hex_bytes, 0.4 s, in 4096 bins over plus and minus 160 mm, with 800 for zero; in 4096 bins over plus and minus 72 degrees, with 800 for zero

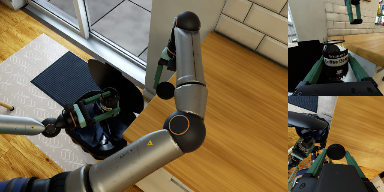R 104 644 422, -12 96 -24, 91 1 -42, 60. L -81 772 443, 87 5 49, 50 -6 -87, 70. Camera 1671, 4 85 52, 100 -5 0

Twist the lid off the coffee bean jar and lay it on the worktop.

9DC99BA748427FE8F75EA4597D17A68FC7DD7B83DE
